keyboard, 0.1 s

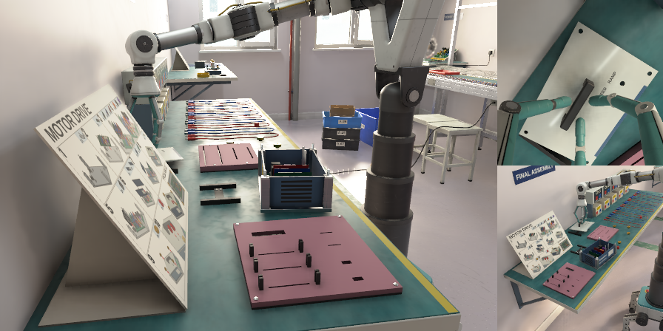R -303 315 1140, 1 99 -11, 95 3 32, 31, tips 0 -22 199, 19 11 200, -19 11 200. Base. Camera 361, 0 32 95, 100 1 0

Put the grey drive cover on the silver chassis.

> a1 x1 thumb 0 2 -1 index -1 0 0 middle 1 -1 0
